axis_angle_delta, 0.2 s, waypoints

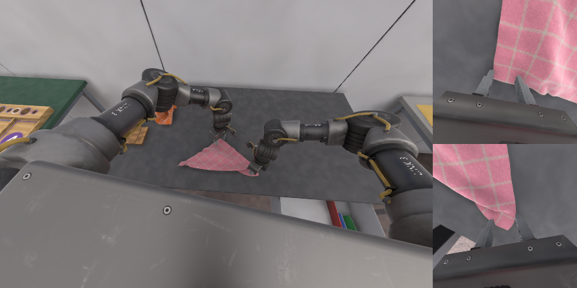R 404 -120 828, -1 1 -100, 86 -51 -1, 44. L 535 84 826, 0 0 -100, -82 57 0, 45. Base. Head 12 60. Camera 115 14 1523, 49 10 -87, 21 -98 0

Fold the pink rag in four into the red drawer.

right position: -0.2 0.0 0.0; rotation: 0.00 0.00 -1.00 7.0
left position: 0.0 0.1 -0.1; rotation: 0.02 0.08 1.00 0.5
base: 0.0 0.0 0.0
